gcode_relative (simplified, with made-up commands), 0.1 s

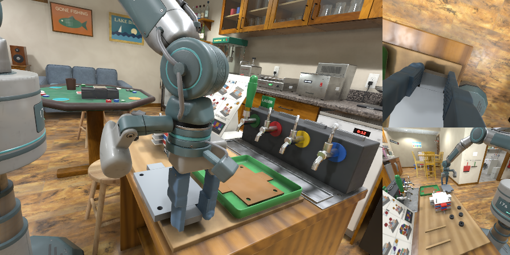R 386 -593 39, 0 -1 -100, -100 6 0, 39. Camera 228 -828 295, 53 79 -30, 84 -53 10

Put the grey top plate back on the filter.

G91 G1 X0.1 Y0.8 Z21.6 A0.0 B0.0 C0.0 S29.2
